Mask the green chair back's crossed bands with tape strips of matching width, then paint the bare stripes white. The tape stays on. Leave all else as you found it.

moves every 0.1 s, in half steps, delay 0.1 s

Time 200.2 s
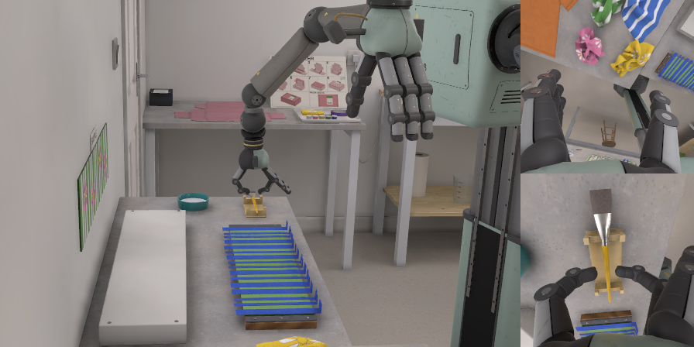C516 R500664783505600502599495511023t500478629i523603629m500519631r477603629e544533768 L542545493501600500461500592126t500576645i523426647m500426647r477426647e612468522

Rt500500499m500499500
Rt500502501m500502501
Rt500502500i500502498
Ri500502498
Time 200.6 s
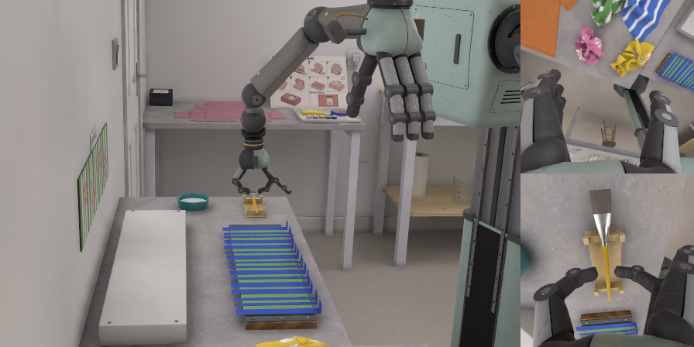C516 R500664783505600502599495510021t500479629i523599632m500518630r477603629e544533768 L542545493501600500460500592126t500576645i523426647m500426647r477426647e612468522

Rt500501500
hold
Ri500502498
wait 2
R502498499i500502498
R501498497
Ri500503497
R502498499
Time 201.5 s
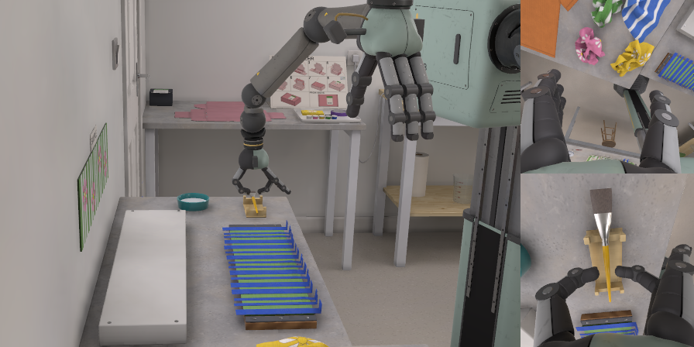C516 R500664783505600502599495510021t500480629i523595636m500518631r477603629e544534768 L542545493501600500461500592126t500576645i523426647m500426647r477426647e612468522

Ri500505496
hold
R503504498
R504518495i500504496
R505526492i500504496
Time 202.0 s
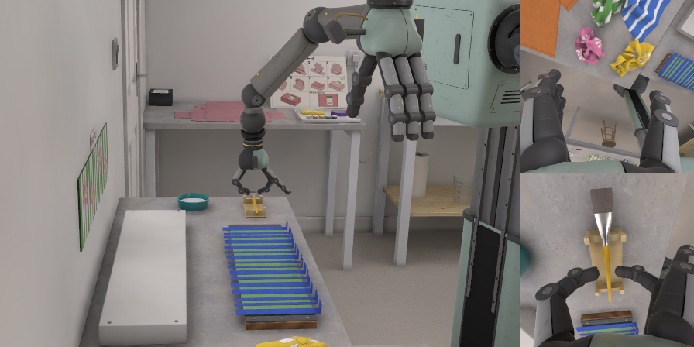C516 R500665783505600502599495511021t500480629i523599633m500518631r477603629e543534767 L542545493501600500461500592126t500576645i523426647m500426647r477426647e612468522

R504530491500502500500
R503522493i500503498
R504508495
Ri500504496
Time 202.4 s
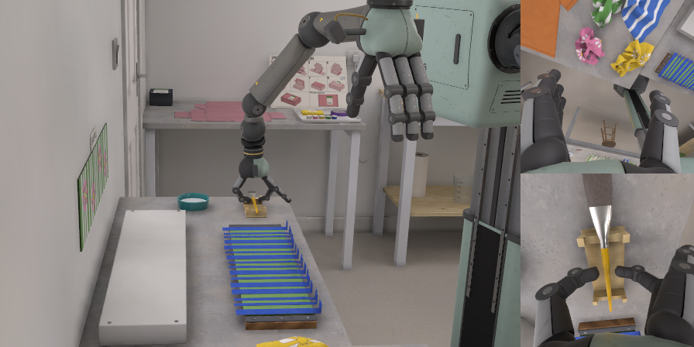C516 R501671781505600502599494510021t500480629i523599632m500518631r477603629e540537765 L542545493501600500460500592126t500576645i523426647m500426647r477426647e612468522

R503498501i500502498
hold
hold
hold
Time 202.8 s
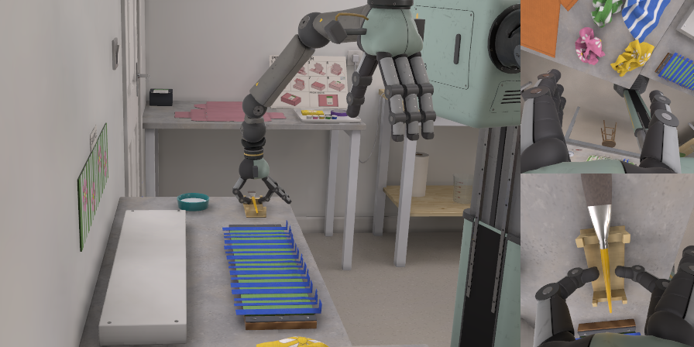C516 R501671781505600502599495510021t500480629i523602629m500518631r477603629e540537765 L542545493501600500460500592126t500576645i523426647m500426647r477426647e612468522

Rt500504500m500496500
R502496499t500505500m500495500
Rm500495500
Rt500504500m500495500
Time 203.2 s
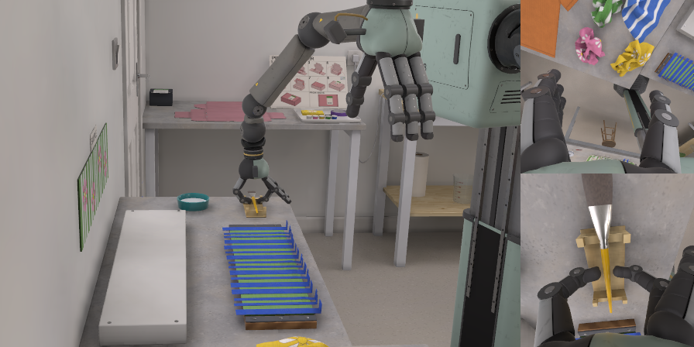C516 R501671781505600502599495510014t500483629i523602629m500515631r477603629e540537765 L542545493501600500461500592126t500576645i523426647m500426647r477426647e612468522

Rt500503500m500495500
Rt500503500m500495500
Rt500504500m500495500
Rt500500499m500499499
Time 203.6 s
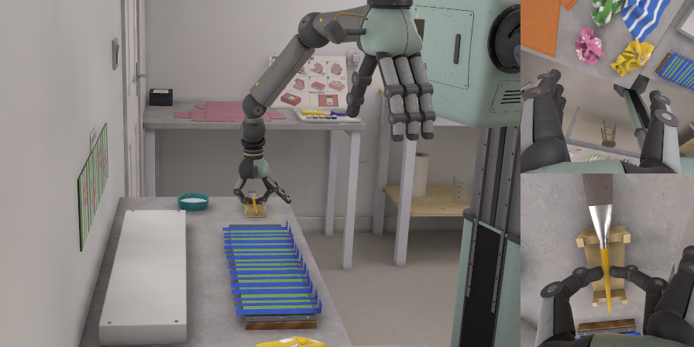C516 R501671781505600502599495510006t500486629i523602629m500510631r477603629e540537765 L542545493501600500461500592126t500576645i523426647m500426647r477426647e612468522

Rt500501498i500497502m500496497r500498501
Ri500494505r500495504
Rt500503499i500494505m500495498r500494505
Rt500503499i500494505r500494505
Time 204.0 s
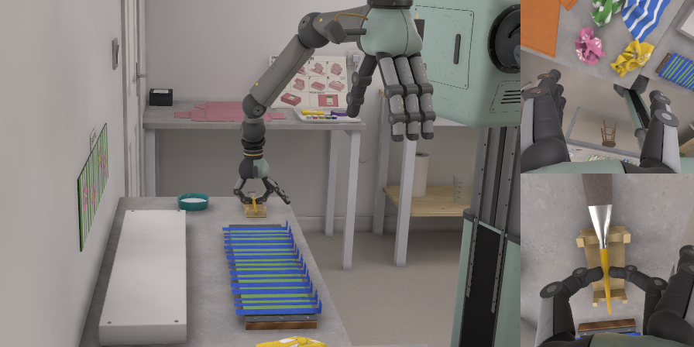C516 R501671781505600502599495510005t500486629i523598632m500509630r477599632e540537765 L542545493501600500460500592126t500576645i523426647m500426647r477426647e612468522

Ri500494505m500496499r500494505
Ri500493505r500494504
Ri500495503m500496498
hold
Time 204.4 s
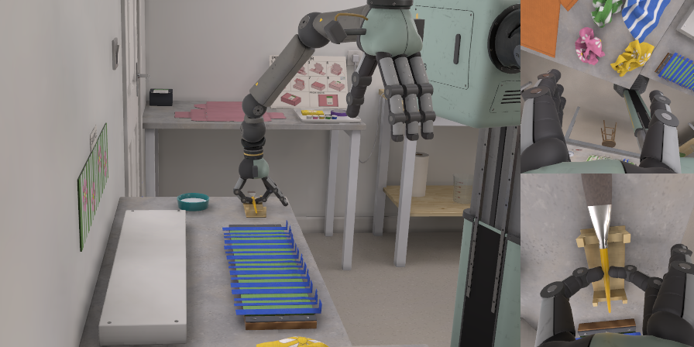C516 R501671781505600502599495510005t500486629i523591638m500509631r477592638e540537765 L542545493501600500461500592126t500576645i523426647m500426647r477426647e612468522

Ri500498501r500496502
Ri500497501
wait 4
Rt500505497i500501500m500493495
R502494499t500508495i500500501m500488492r500498501
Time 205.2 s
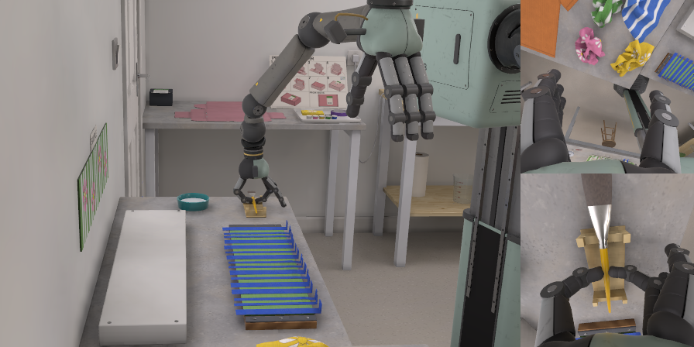C516 R501671781505600502599495510005t500486629i523586640m500509631r477587640e540537765 L542545493501600500460500592126t500576645i523426647m500426647r477426647e612468522

R502480499t500509495i500497502m500486491r500495503
R502462499t500509495i500494503r500495503
R495448496499504503500i500494503m500486492r500494503
R484446493496510505500i500495503m500486491r500495503
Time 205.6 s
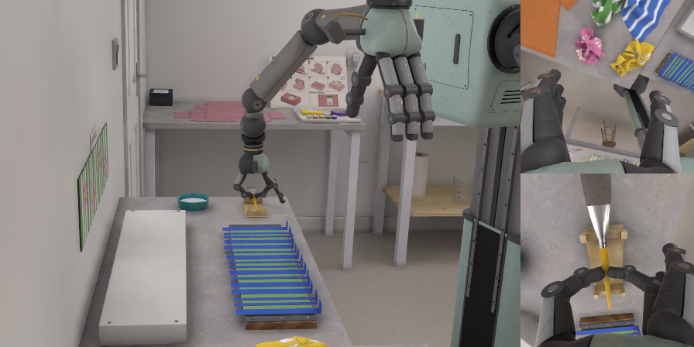C516 R500666781505600502599495509002t500488628i523583642m500507630r477583642e542535767 L542545493501600500461500592126t500576645i523426647m500426647r477426647e612468522

R469460488491520508500i500496502r500496502
R456478485487530510500
R446484484486534511500
R447486486486532511500
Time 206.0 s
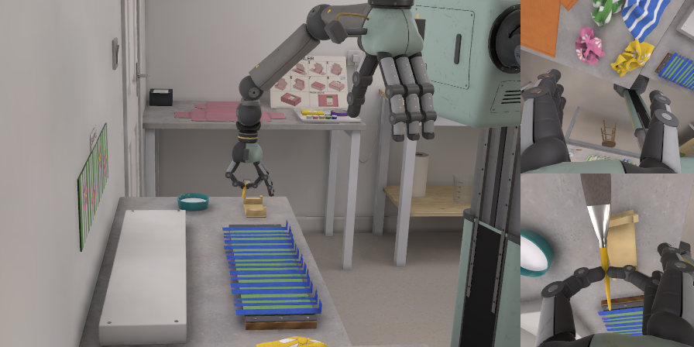C516 R492659778498600495600502492002t500488628i523578645m500507630r477579645e546532769 L542545493501600500460500592126t500576645i523426647m500426647r477426647e612468522

R449484489487532513500
R451484493487534513500
R452482494485534514500
R453482496485534514500
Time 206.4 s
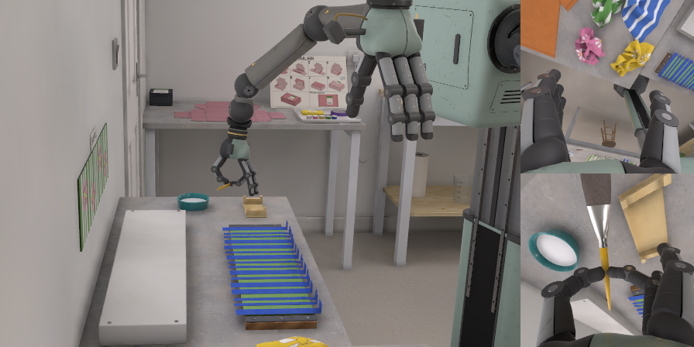C516 R480656776487598486594508467002t500488628i523578645m500507630r477578645e544533768 L542545493501600500461500592126t500576645i523426647m500426647r477426647e612468522

R453482496487534513500
R452482499487534513500
R456482501487532513500
R459482502487532513500
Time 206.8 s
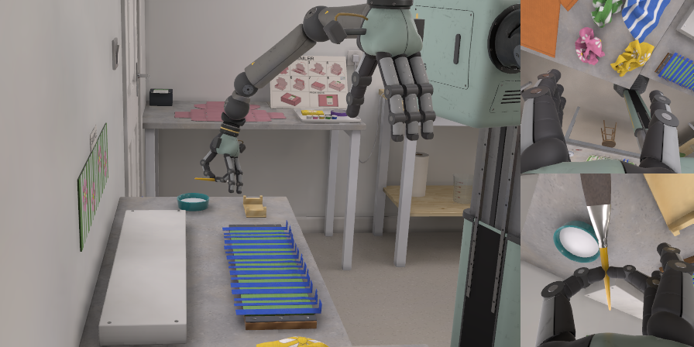C516 R469653776473594481581512443002t500488628i523578645m500507630r477578645e544533768 L542545493501600500460500592126t500576645i523426647m500426647r477426647e612468522

R460482504487534513500
R461482505485534514500
R465484508485532514500
R466484509487532513500
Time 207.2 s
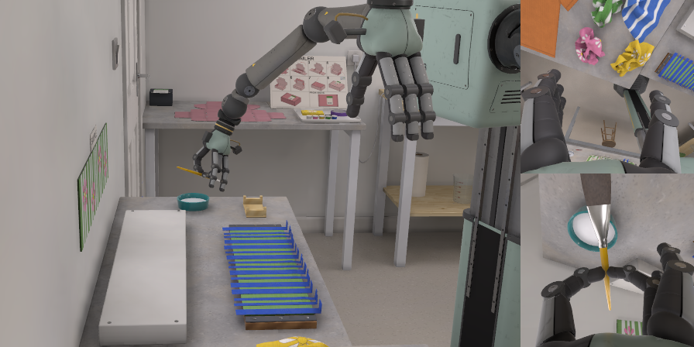C516 R459649777459589480563512423002t500488628i523578645m500507630r477578645e544533767 L542545493501600500461500592126t500576645i523426647m500426647r477426647e612468522

R467484511487534513500
R469484510487534513500
R474484511487534513500
R475484513487534513500
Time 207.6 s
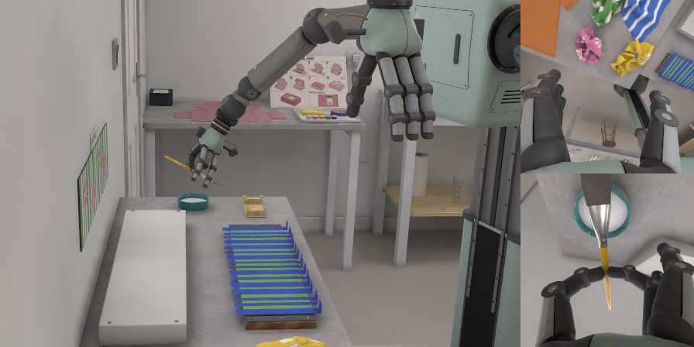C516 R451646779446583484540508409002t500488628i523578645m500507630r477578645e543534767 L542545493501600500460500592126t500576645i523426647m500426647r477426647e612468522

R477486512487532513500
R477486512487534513500
R480488513487534513500
R484492512486530511500
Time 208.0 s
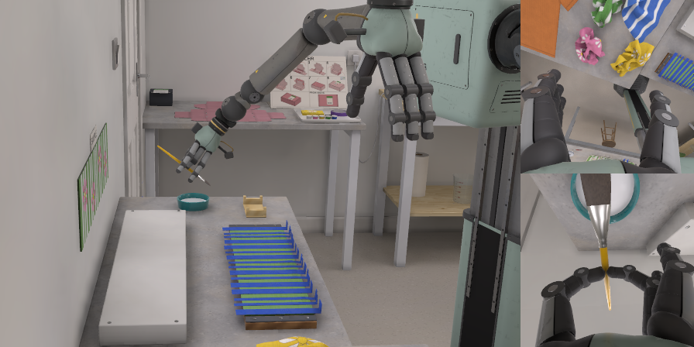C516 R445644782435576491515501401002t500488628i523578645m500507630r477578645e543535767 L542545493501600500460500592126t500576645i523426647m500426647r477426647e612468522

R491506508491522508500
R498518504496512505500
R500514500
hold
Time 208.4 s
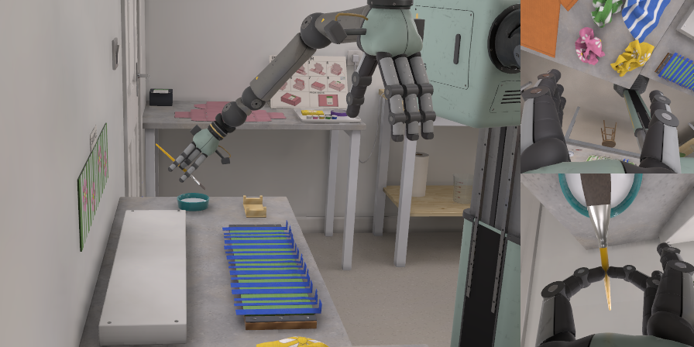C516 R443646784431572495501495400002t500488628i523578645m500507630r477578645e542538766 L542545493501600500460500592126t500576645i523426647m500426647r477426647e612468522

R503498498
hold
hold
hold
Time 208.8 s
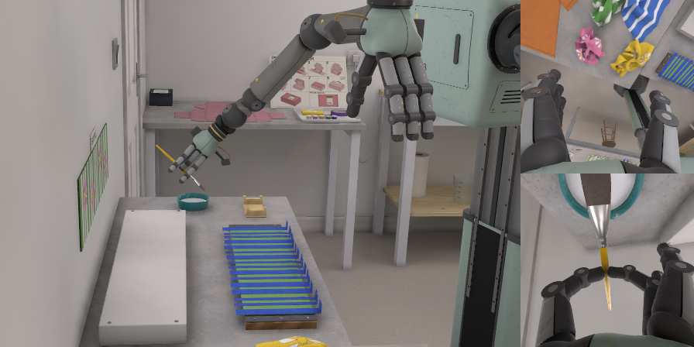C516 R443646784431572495502495400002t500488628i523578645m500507630r477578645e541538766 L542545493501600500461500592126t500576645i523426647m500426647r477426647e612468522

hold
R483500506
R465506512498502501500e463530471
R461524512e455552457
R464538510
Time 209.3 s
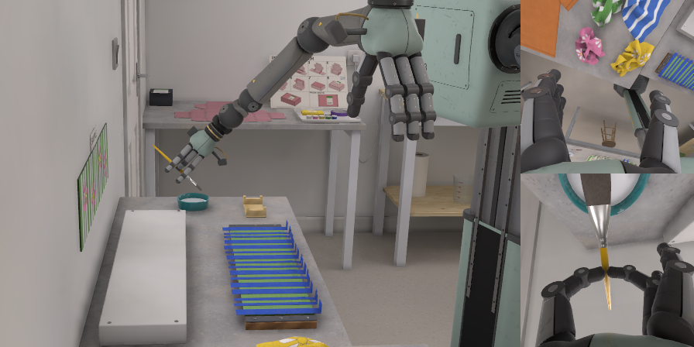C516 R439647786431572495501494400002t500488628i523578645m500507630r477578645e538541763 L542545493501600500460500592126t500576645i523426647m500426647r477426647e612468522

R485548507
R497538502
R504520500
hold
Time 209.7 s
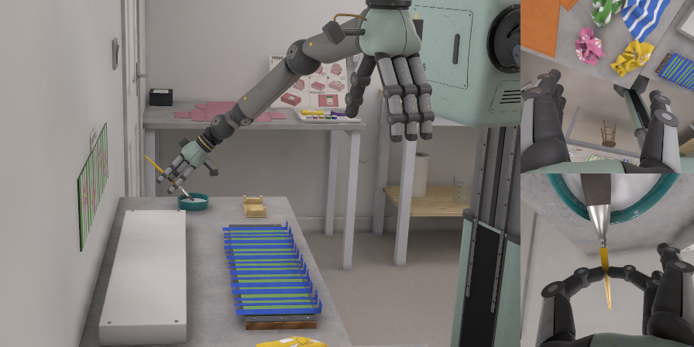C516 R434657787430572495501494400002t500488628i523578645m500507630r477578645e532556753 L542545493501600500461500592126t500576645i523426647m500426647r477426647e612468522

hold
R502494499
R502484499
R502472499
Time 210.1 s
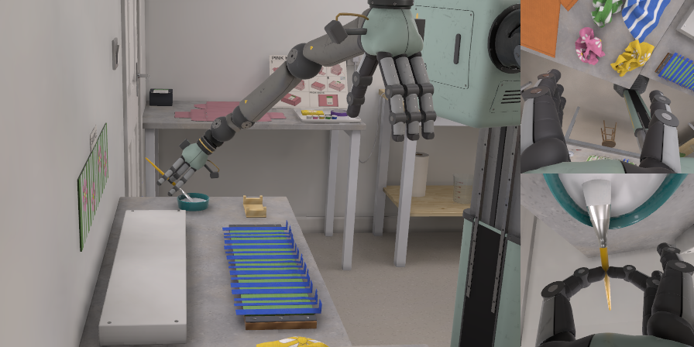C516 R434657787430571495501494400002t500488628i523578645m500507630r477578645e532557753 L542545493501600500460500592126t500576645i523426647m500426647r477426647e612468522

R503466501
R504468500
R503474498
R503482498
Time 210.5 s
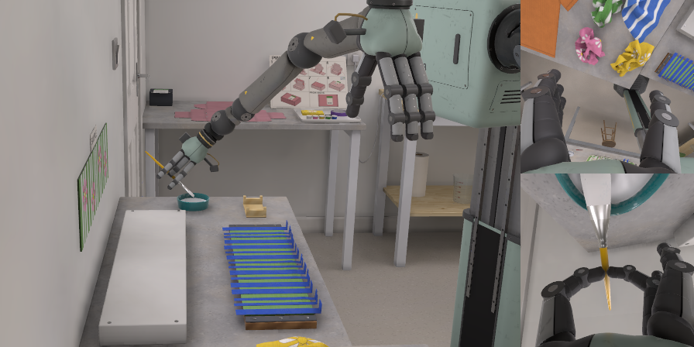C516 R434651787430571496501494400002t500488628i523578645m500507630r477578645e533550757 L542545493501600500461500592126t500576645i523426647m500426647r477426647e612468522

R503486498
R503486498
R506480482
R510476463
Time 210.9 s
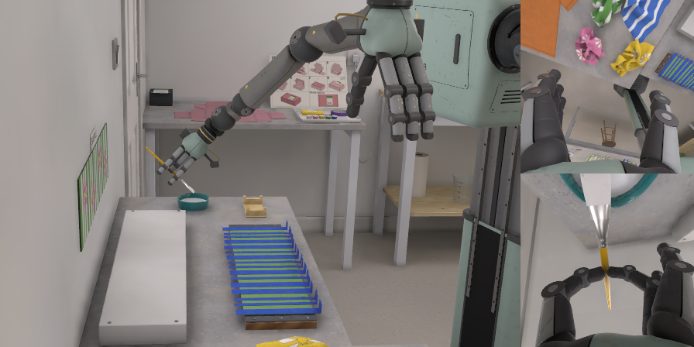C516 R434649787430571495501494400002t500488628i523578645m500507630r477578645e534546759 L542545493501600500460500592126t500576645i523426647m500426647r477426647e612468522

R519476439
R529480417499498498500
R535488404
R537494400501496497500
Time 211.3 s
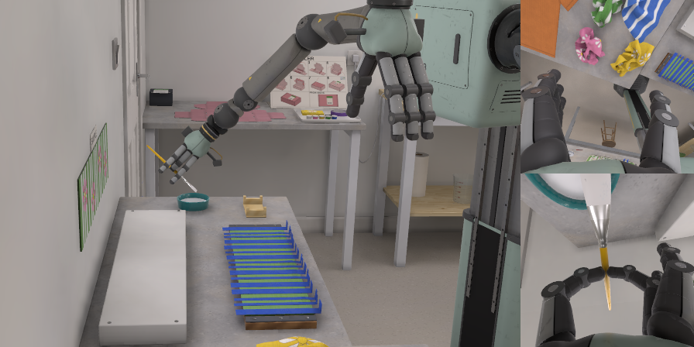C516 R438645775431572495501494400002t500488628i523578645m500507630r477578645e540537765 L542545493501600500461500592126t500576645i523426647m500426647r477426647e612468522

R537498400
R539498399499498498500
R539498399499498498500
R538498401499496498500
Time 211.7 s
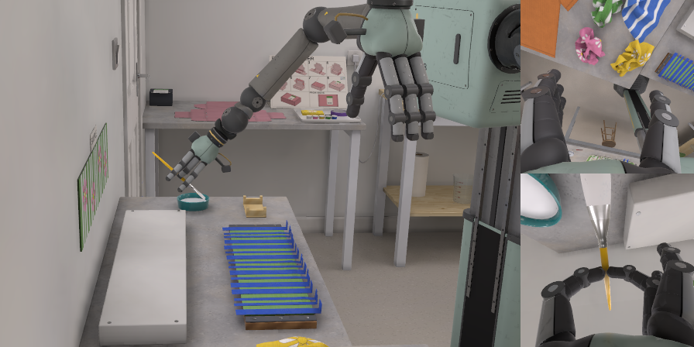C516 R445644753432573494503494400002t500488628i523578645m500507630r477578645e544533768 L542545493501600500460500592126t500576645i523426647m500426647r477426647e612468522

R538498401499496498500
R538498401
R537498400499498498500
R537498400501496497500
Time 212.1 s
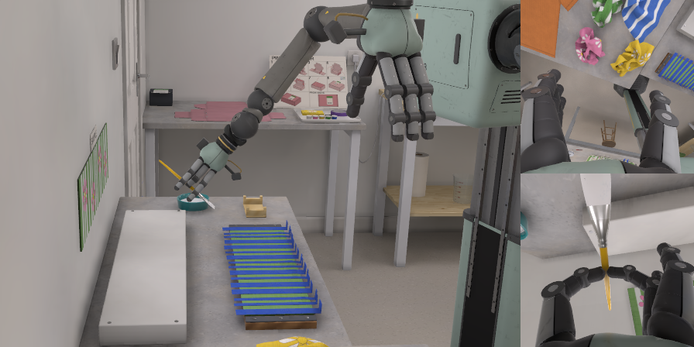C516 R454645732433574493505494400002t500488628i523578645m500507630r477578645e544533767 L542545493501600500461500592126t500576645i523426647m500426647r477426647e612468522

R537500404e471510483
R540500400499496498500
R535496404
R541500402501498497500
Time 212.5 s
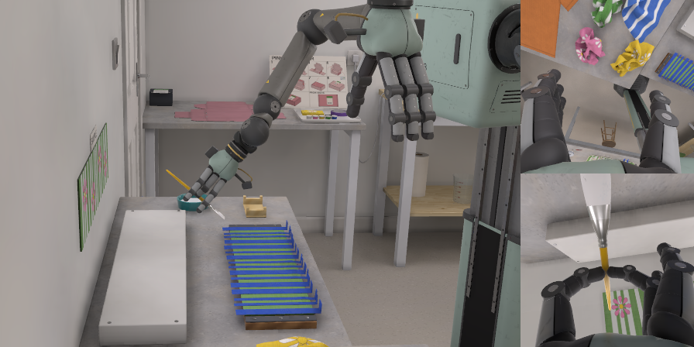C516 R461645710434575491507494400002t500488628i523578645m500507630r477578645e539535764 L542545492501600500461500592126t500576645i523426647m500426647r477426647e612468522

R539500403501498497500
R536498403499498498500
R538500401499496498500t500508496m500485490r500499500
R539500403e452528449
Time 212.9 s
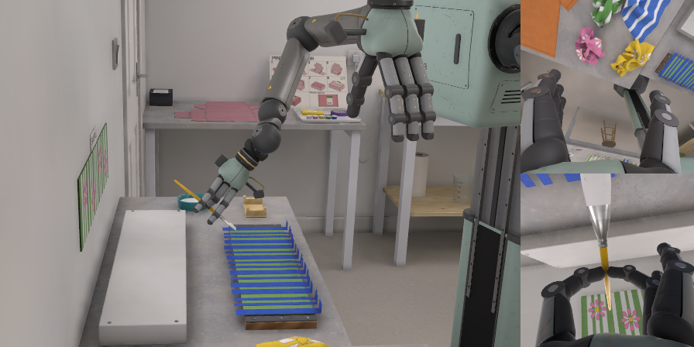C516 R469645688435576490508494401002t500488628i523578645m500507630r477578645e531541758 L542545492501600500461500592126t500576645i523426647m500426647r477426647e612468522

R537498404501498497500e449528440
R536498405501498497500e451530436
R538500401501498497500
R538500401501496497500
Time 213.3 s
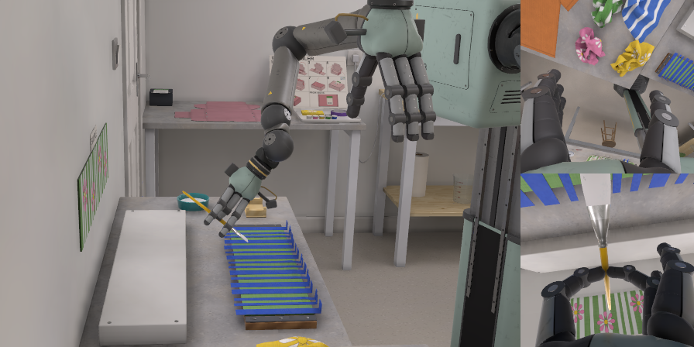C516 R477645667437576489510494401002t500488629i523578645m500507630r477577645e521547746 L542545492501600500460500592126t500576645i523426647m500426647r477426647e612468522

R539500403
R537500404
R538500401501498497500
R536500405
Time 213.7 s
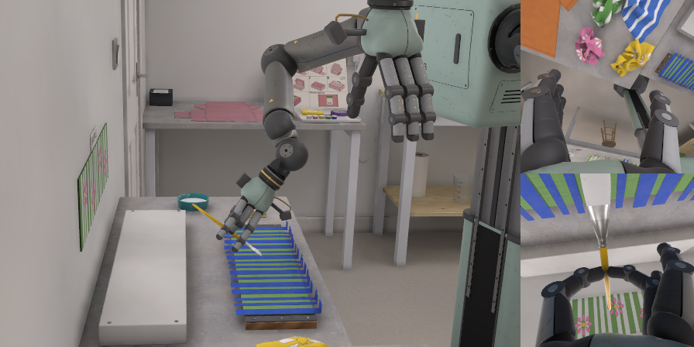C516 R485645645438577488512494401002t500488629i523578645m500507630r477577645e514559729 L542545492501600500461500592126t500576645i523426647m500426647r477426647e612468522

R539500403501498497500e508580403
R539500408e516574403
R542502408500496500500e528568408
R548508418e531560417
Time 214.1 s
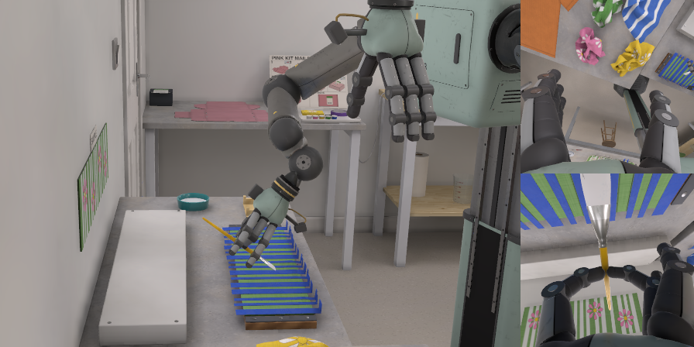C516 R493645624439578487513494401002t500488629i523578645m500507630r477577645e517576709 L542545492501600500461500592126t500576645i523426647m500426647r477426647e612467522

R556516428500498500500
R557520444
R549516461500500500500
R539512471
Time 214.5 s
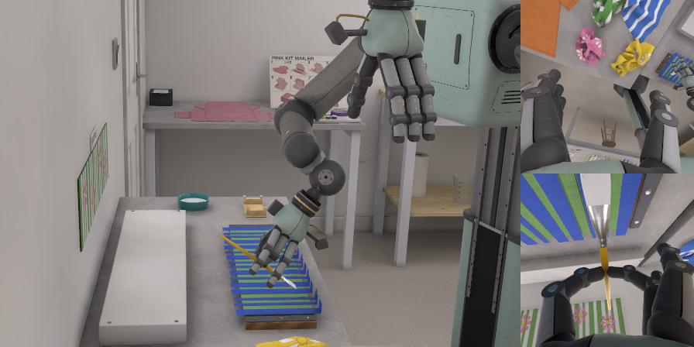C516 R504649608440579486515494401002t500488629i523578645m500507630r477577645e524588693 L542545492501600500461500592126t500576645i523426647m500426647r477426647e612468522

R522506486
hold
hold
hold
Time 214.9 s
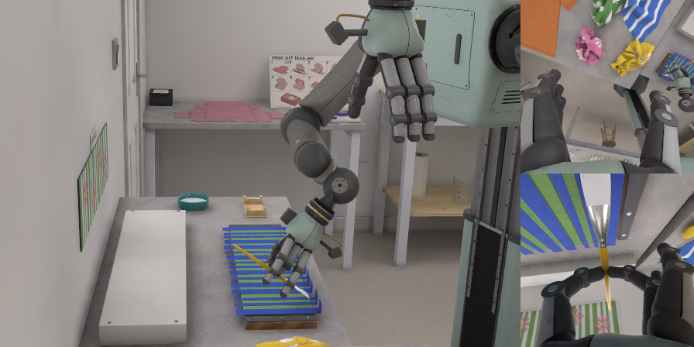C516 R510651603440579486515494401002t500488629i523578645m500507630r477577645e527590689 L542545492501600500461500592126t500576645i523426647m500426647r477426647e612468522

hold
R501498502
hold
hold
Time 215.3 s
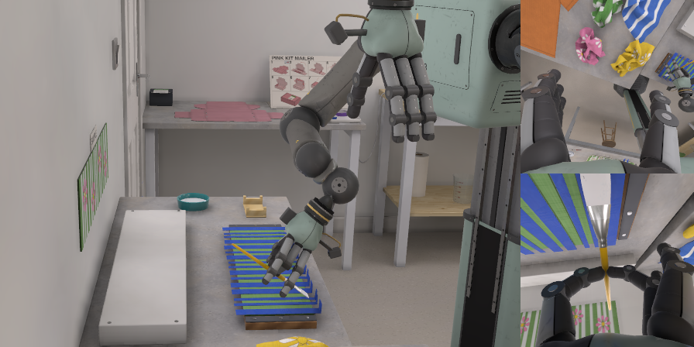C516 R509651603440579486515494401002t500488629i523578645m500507630r477577645e527590689 L542545492501600500461500592126t500576645i523426647m500426647r477426647e612468522

hold
hold
R501498506
hold
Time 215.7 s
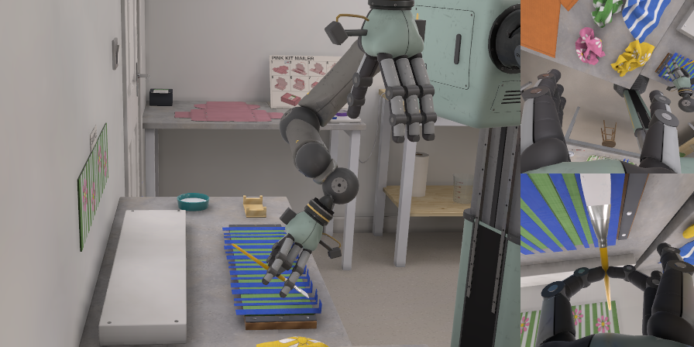C516 R509651603440579486515494401002t500488629i523578645m500507630r477577645e527590689 L542545492501600500460500592126t500576645i523426647m500426647r477426647e612468522

R500498504
hold
hold
R515512502
